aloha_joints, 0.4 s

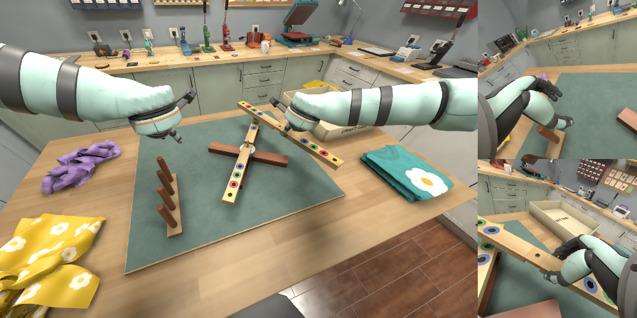R joints 110 65 -99 107 -148 89 -67, 609 -217 116, 36 23 -91, 56 -83 1, 26, tips 13 20 104, 20 58 105, 5 58 104. L joints 132 58 -112 118 -135 95 -54, 539 152 165, 36 -21 -91, -50 -87 0, 43, tips 12 -12 105, 20 -67 106, 5 -67 105. Torso joints 197. Base. Head -5 37. Camera 176 -8 456, 68 -6 -73, -8 -100 1
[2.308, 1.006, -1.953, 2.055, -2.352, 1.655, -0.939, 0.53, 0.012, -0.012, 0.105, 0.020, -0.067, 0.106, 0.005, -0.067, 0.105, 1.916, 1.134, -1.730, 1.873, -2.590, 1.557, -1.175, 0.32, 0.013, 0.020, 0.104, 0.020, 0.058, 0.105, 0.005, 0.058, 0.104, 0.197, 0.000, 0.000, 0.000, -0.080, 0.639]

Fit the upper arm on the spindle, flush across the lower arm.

[2.308, 1.006, -1.953, 2.056, -2.352, 1.655, -0.939, 0.53, 0.012, -0.012, 0.105, 0.020, -0.068, 0.106, 0.005, -0.068, 0.105, 1.894, 1.145, -1.682, 1.941, -2.571, 1.392, -1.261, 0.14, 0.017, 0.055, 0.089, 0.018, 0.040, 0.099, 0.004, 0.043, 0.098, 0.197, 0.000, 0.000, 0.000, -0.079, 0.637]
